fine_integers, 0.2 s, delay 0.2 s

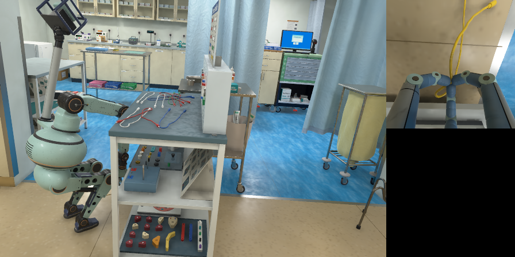R 352 33 142, 1 1 -100, 94 33 1, 3, tips 0 -9 132, 10 5 132, -7 5 133. Base. Camera -666 -1735 1336, 66 67 -33, 73 -68 7
35216,3263,14218,18167,25611,247,319,0,-894,13201,957,460,13216,-749,539,13252,0,0,0

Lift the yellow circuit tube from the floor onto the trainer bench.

36246,6300,21161,16603,26786,460,0,0,-137,12706,-103,-23,12412,330,-176,12423,-2,-1,0
